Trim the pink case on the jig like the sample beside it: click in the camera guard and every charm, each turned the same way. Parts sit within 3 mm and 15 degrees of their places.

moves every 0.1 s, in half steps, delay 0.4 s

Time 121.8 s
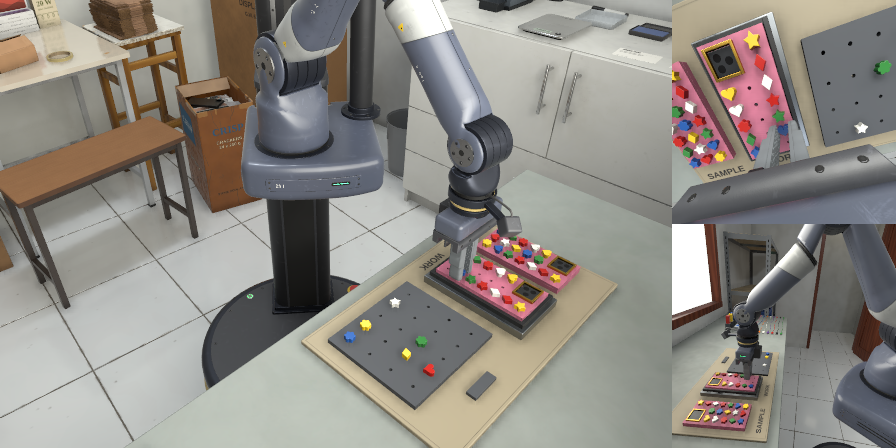C536 R545652422501600500427500432015e513527464

R498482500
R491470498
R463474480500506500500
R432486462500514500500
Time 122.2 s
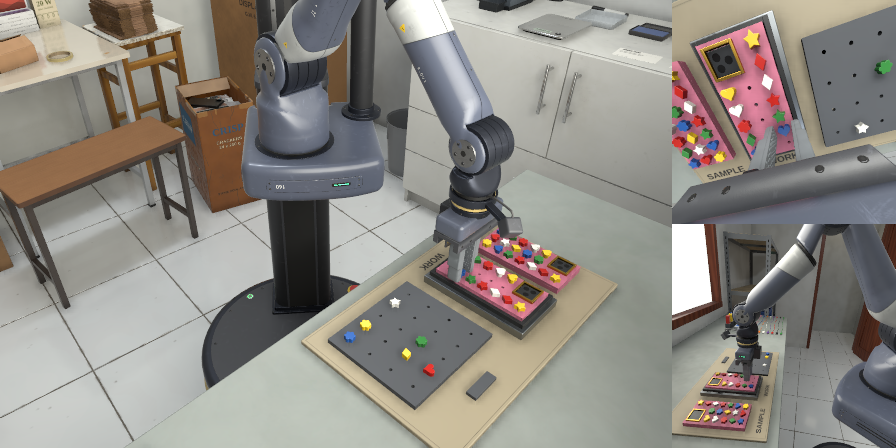C536 R545652423500600500427500432019e513527464

R415494451500520500500
R413498450500520500503
R411500448500520500500
R409500449500522502500
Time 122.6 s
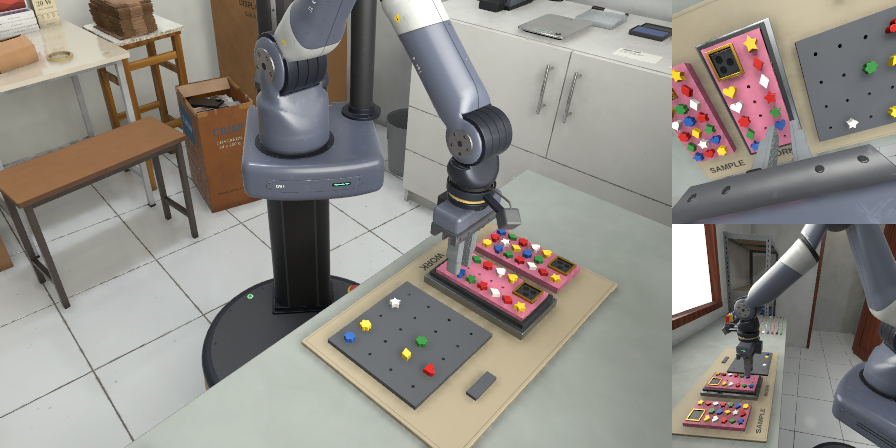C536 R540648420500600500425500434019e507524464

R411506450500522502500
R418514453500520500500
R439526467498518500500
R465534481498514500500
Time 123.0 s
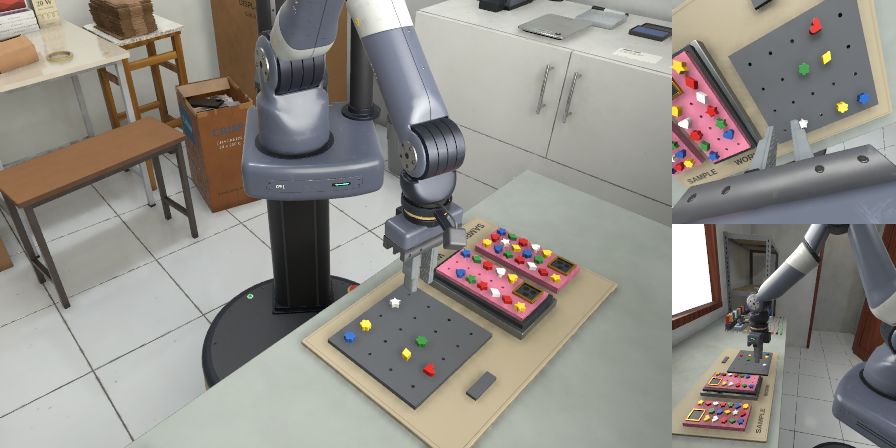C536 R521647409501600500415501447022e498525458

R486524493498508500500
hold
hold
R500498502500500500500
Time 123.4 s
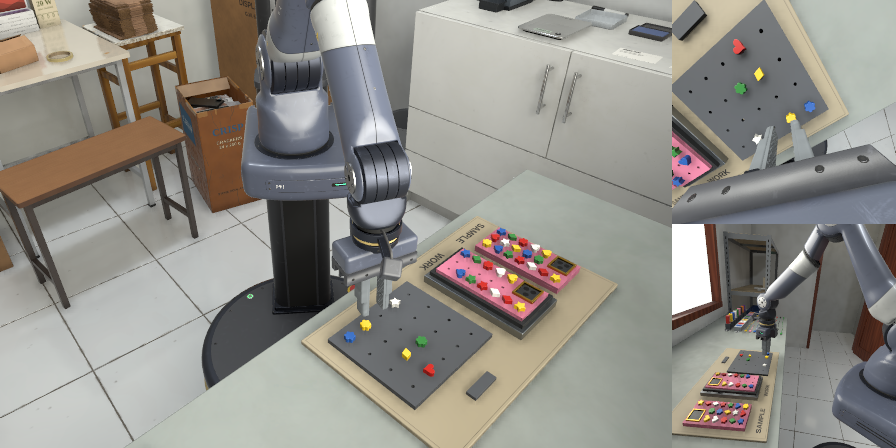C536 R506653400500600500408500460022e492529451

hold
hold
R500506502
R500514502
R498514502500498500500
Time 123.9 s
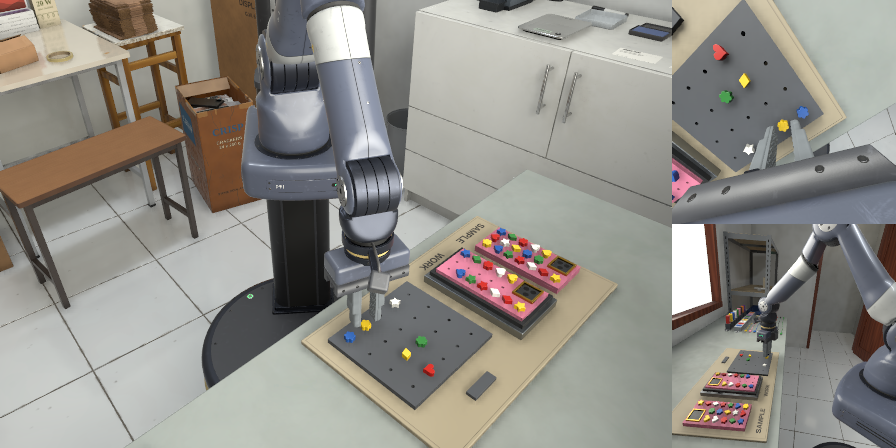C536 R506654399500600500408500461022e492529451

R498508502
hold
hold
R498498500500500500478
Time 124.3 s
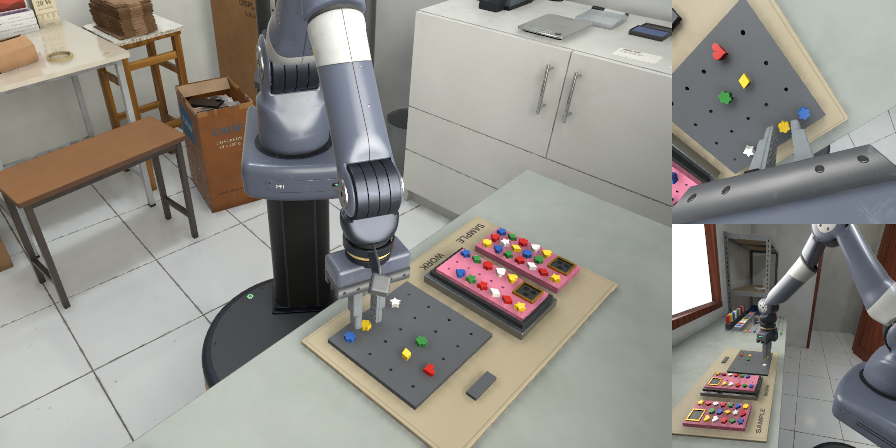C536 R506656399500600500408500461022e492531450

hold
hold
hold
hold
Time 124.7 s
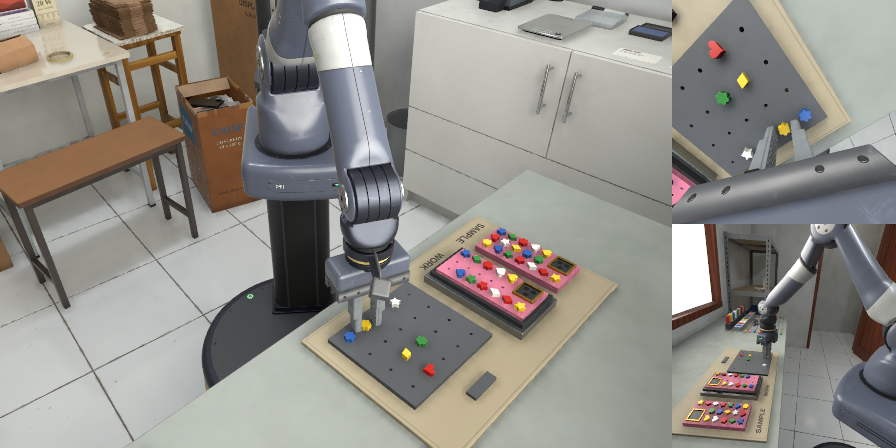C536 R506656399500600500408500461017e492531449

hold
R498486502
R503470505
R520454518500494500500
R540448532500486500500
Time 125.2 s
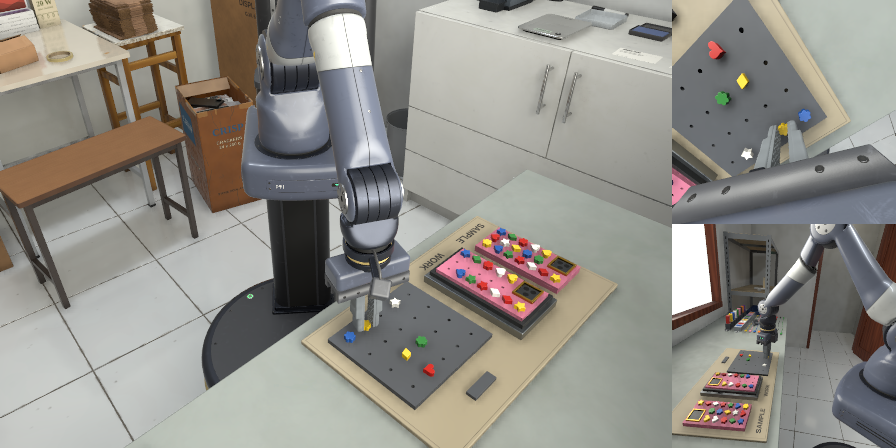C536 R506656399500600500408500461013e492531449

R560464548500480500500
R572486558500480500500
R577498561500480500500
R578498563500478498500
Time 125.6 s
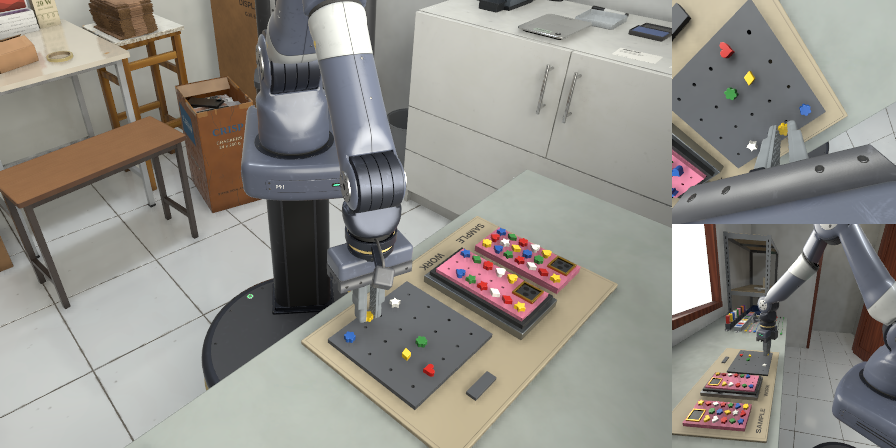C536 R509650402500600500409500458013e494525456

R575498561502478498500
R575500561502480500500
R562504550500482500500
R543506537500486500500
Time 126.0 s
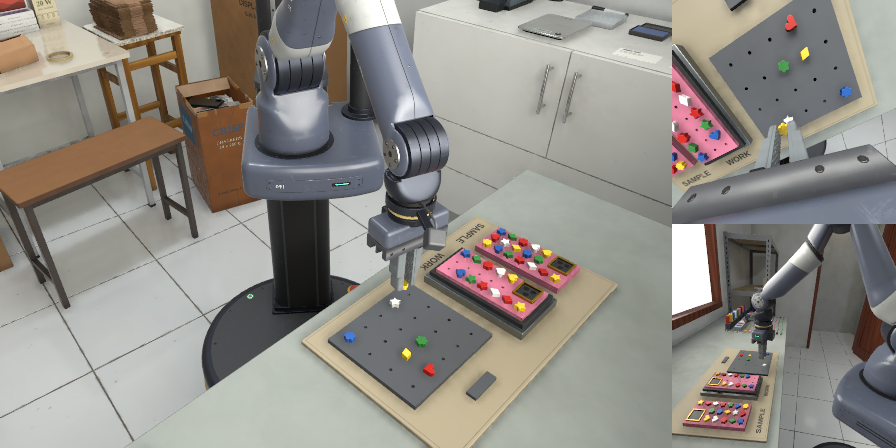C536 R525646414499600499417499444013e502522463

R521504520
R506500507500498498500
hold
hold
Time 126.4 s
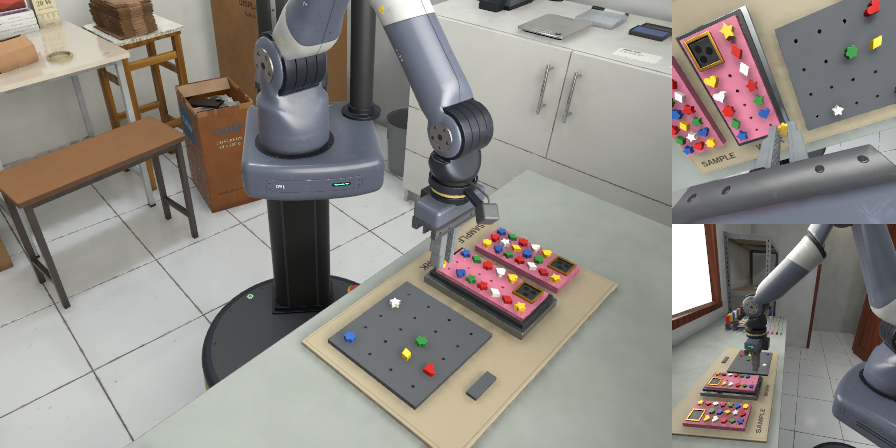C536 R539647425499600500426499433013e509522468

R498510500
R498518500
R498518500
R498512500
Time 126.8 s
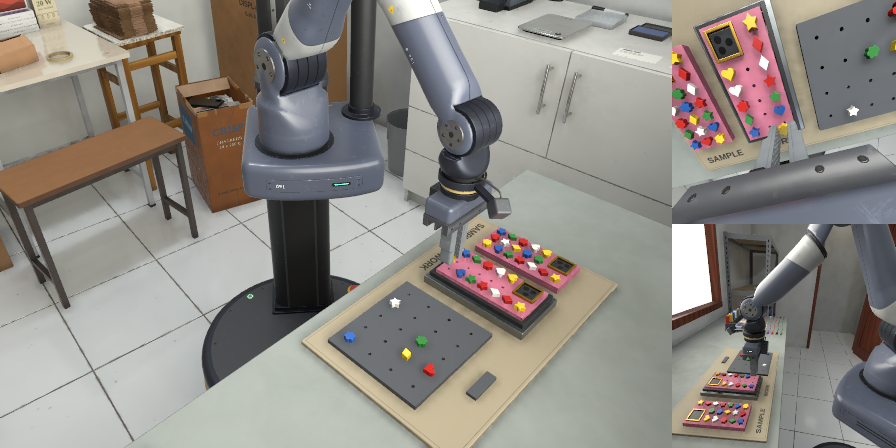C536 R541647427500600499427500431013e509522468

hold
hold
hold
R498506500
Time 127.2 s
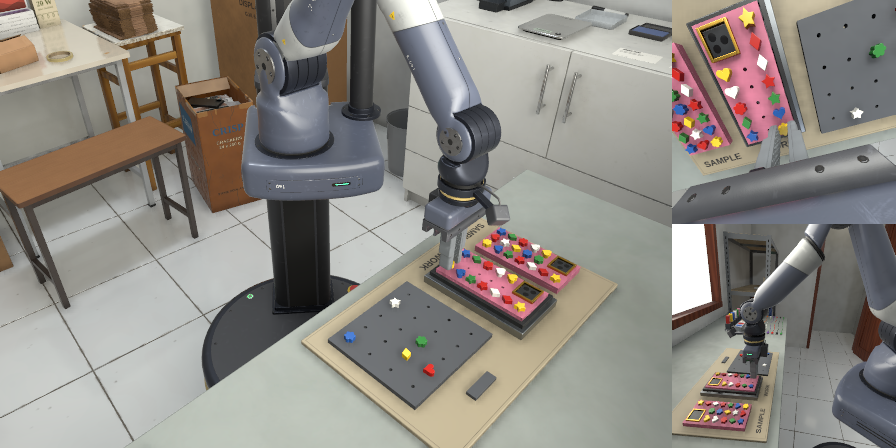C536 R541651427500600500427500431013e511524467

R498512500
R498518502
R497524503
R498524502
hold
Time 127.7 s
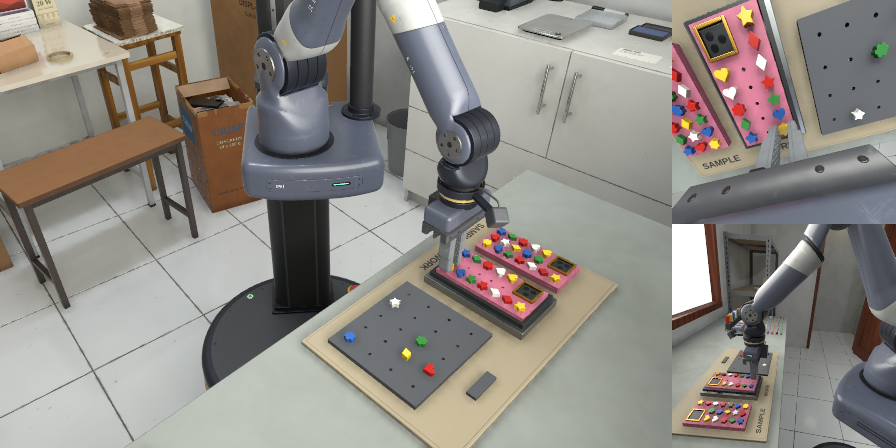C536 R541651427500600499427500431013e511524466

hold
R498512502
R498502502502500502510
R498500500502500500504
R498494500
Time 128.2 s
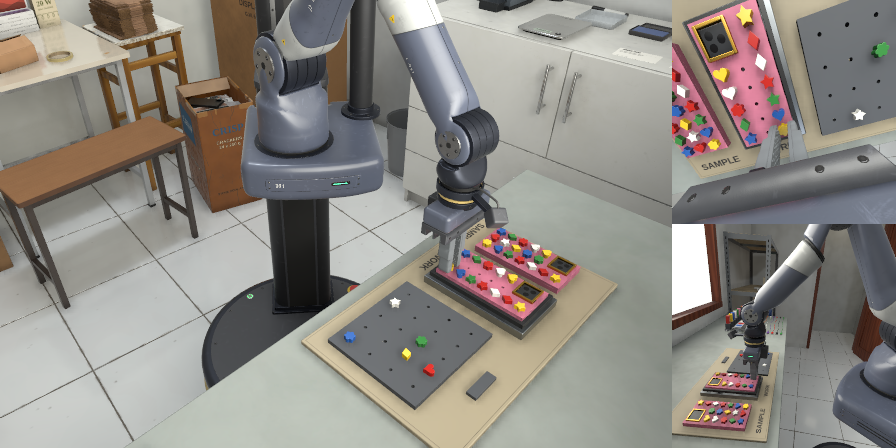C536 R541652427500600499427500431013e511525466

R498482500500500500500
R497474497
R485478469500508500500
R470486439500516500503
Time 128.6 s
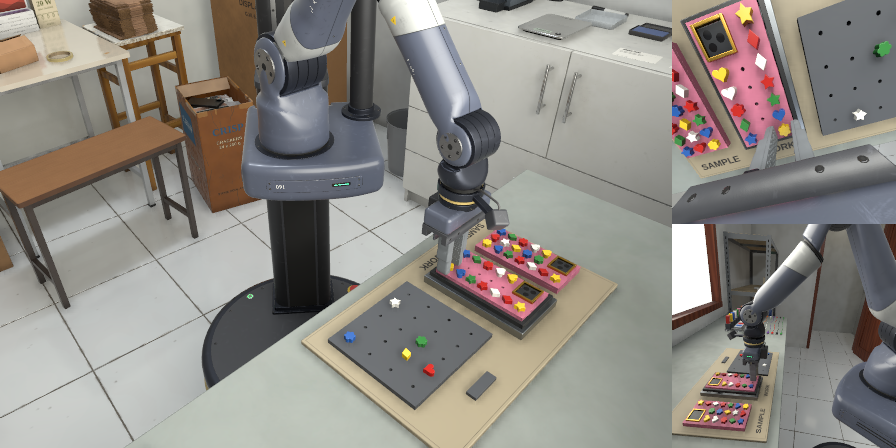C536 R541652426500600500427500431017e511525466

R464494422500520500500
R464498424500522500500
R464500424500524500500
R464500424498522500500
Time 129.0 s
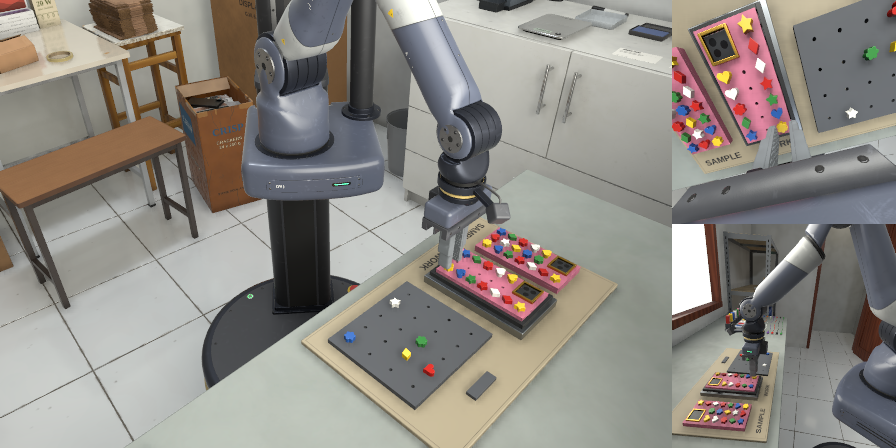C536 R538647420500600500423500436018e508524465

R464506424498522500500
R468514431500522500500
R476526448500520500500
R485532471498516500500
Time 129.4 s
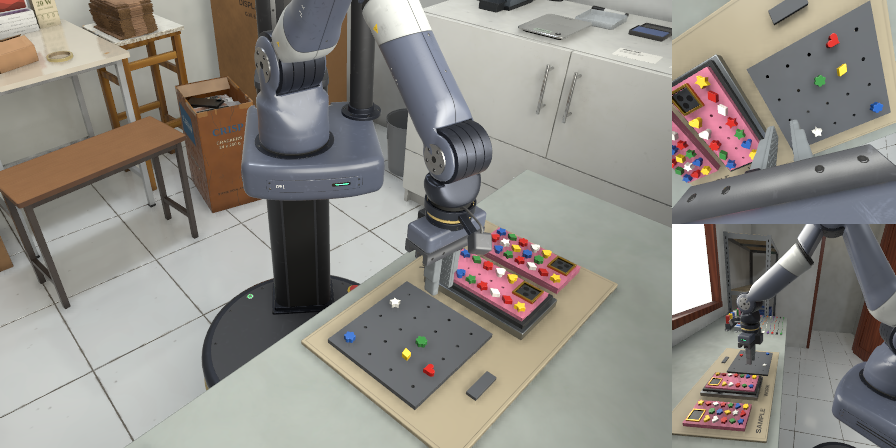C536 R532647405500600501415500448020e504529456

R491522488
hold
R498500502500500498500
hold
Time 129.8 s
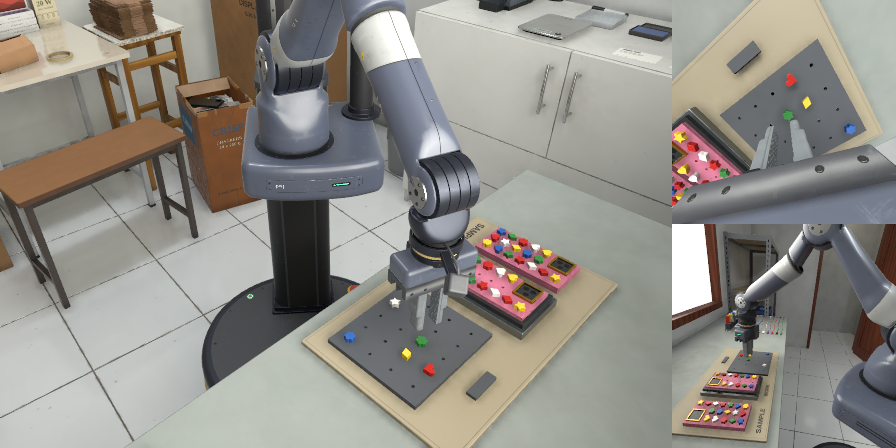C536 R526652392500600501408500462020e502536448

hold
R498506500500502500500
R500512502
R500512502
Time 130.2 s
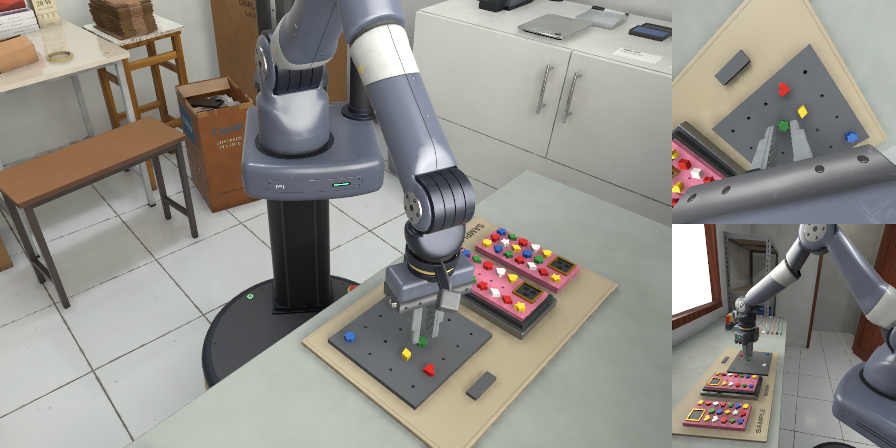C536 R526654391500600500407500464020e502537447

R500506500
R498502500
hold
R498498502500500500488
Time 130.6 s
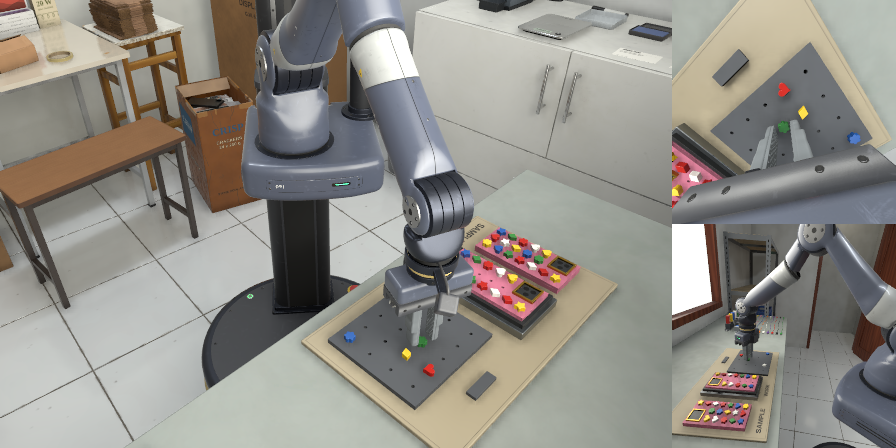C536 R526656391500600500406500465020e503538446

R498498502
hold
hold
hold
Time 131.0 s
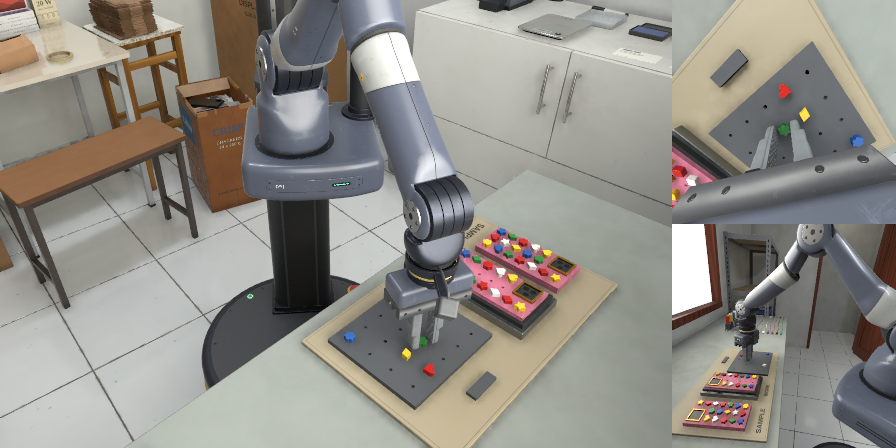C536 R526656391500600500406500465015e503538446

hold
R498486502500500500504
R501470504
R520452516500492500500
R542448532500484500500
R561462544500480500500
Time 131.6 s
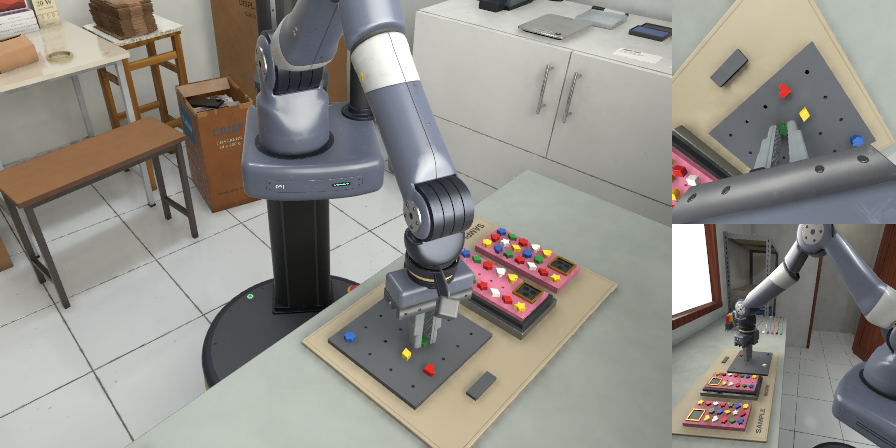C536 R526656391500600500407500465013e503538447

R569486550500478500500
R573498553500476500500
R574500555500476500500
R571498554500478498500
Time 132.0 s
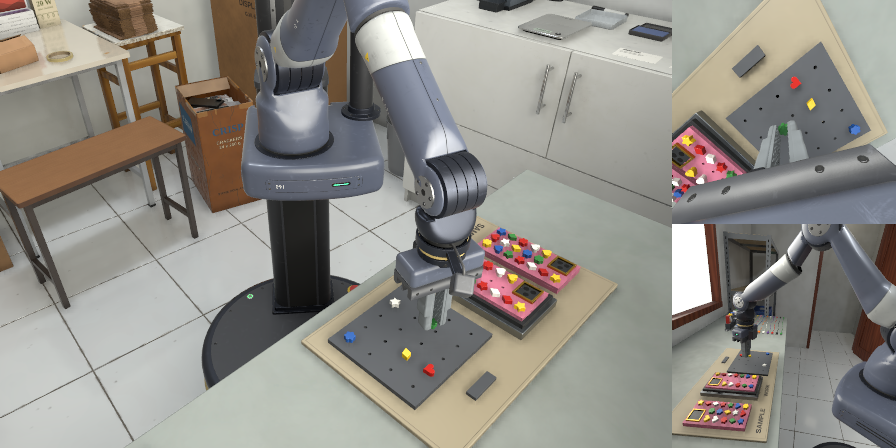C536 R532647395500600500410500457013e506532453

R573498553500478498500
R561502546500480500500
R544506533502484500500
R525504519502490498500
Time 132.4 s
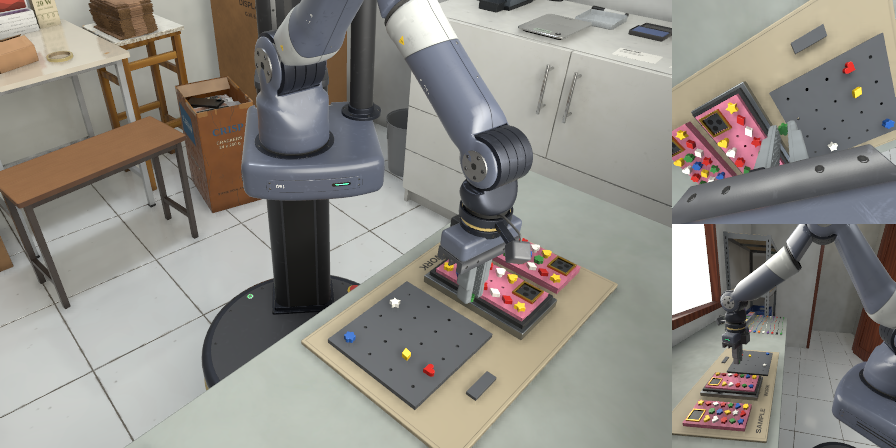C536 R548646406499600500418499442013e514531459

hold
hold
hold
R498508500
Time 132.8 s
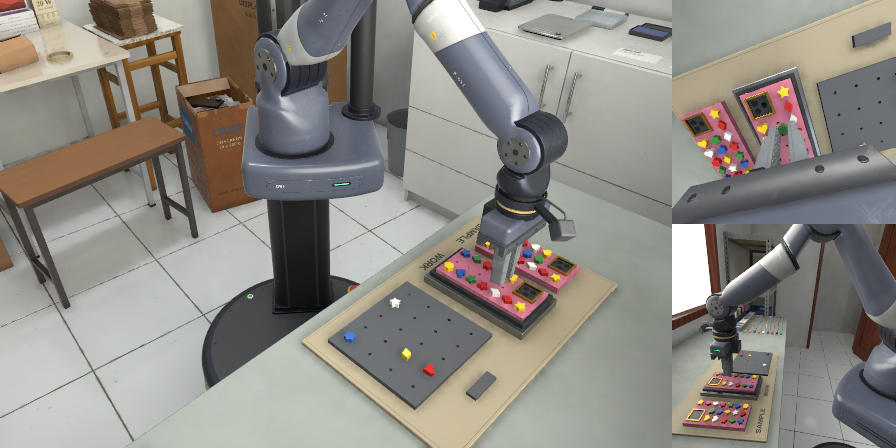C536 R561647415500600500427500432013e519532462

R498518500
R498518500
R498510500
hold
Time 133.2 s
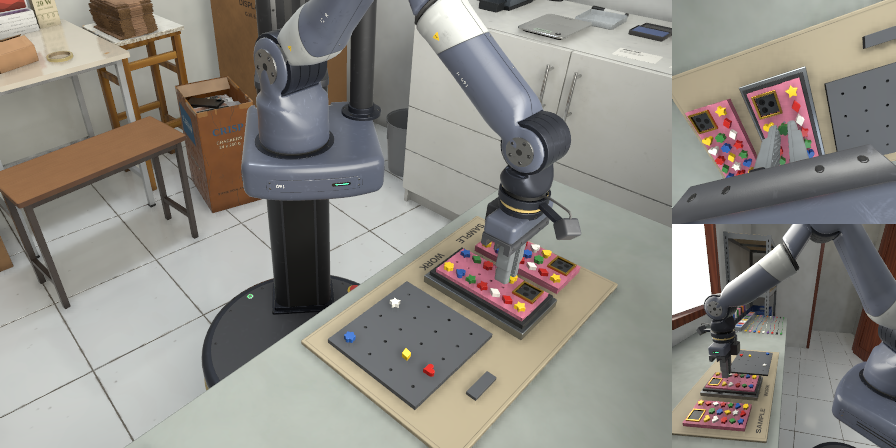C536 R561647415500600500427500431013e519533462

hold
hold
R498500500500500500510
R498500500500500500504
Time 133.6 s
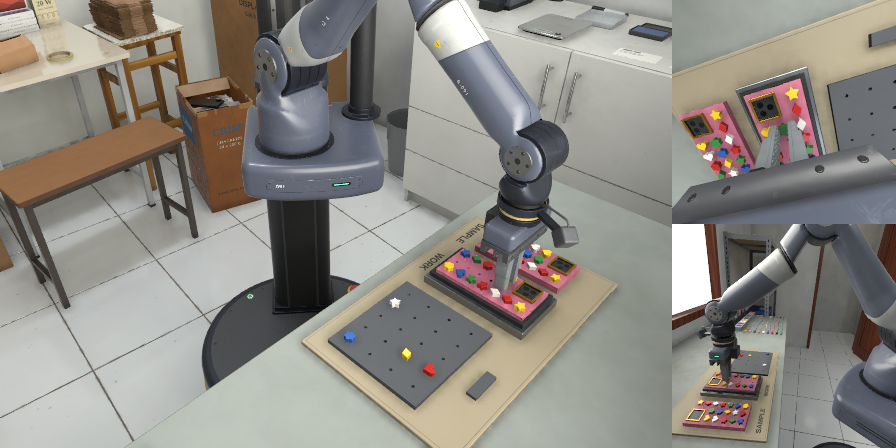C536 R561651415500600500427501431013e520534461

R498498500
R498494500
R498490502
R498490502
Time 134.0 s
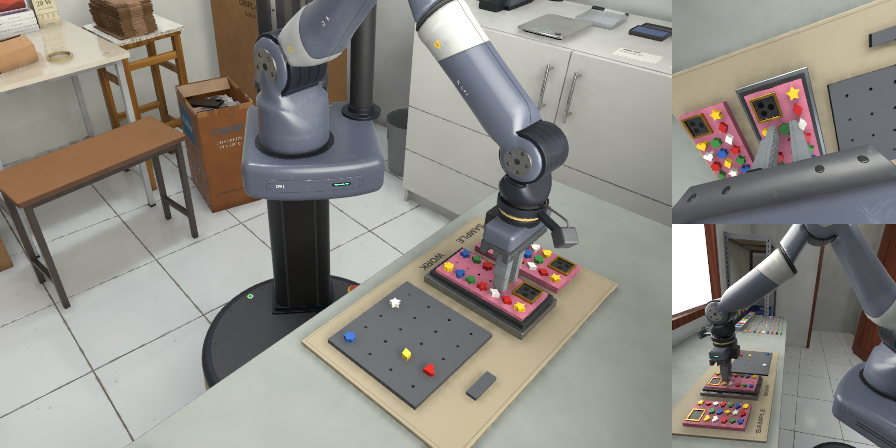C536 R561651414500600500427500431018e520534461

hold
hold
R498498500498500500482
hold
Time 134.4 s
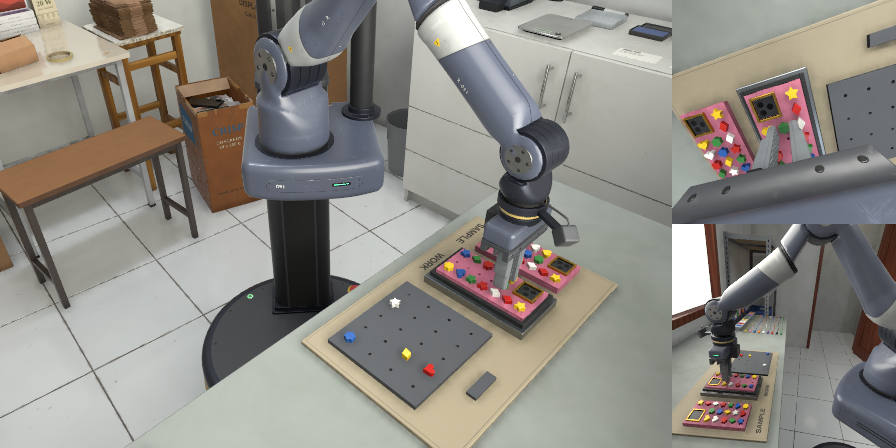C536 R561650415500600500427500431017e520534461

hold
hold
R498500502
R498508502
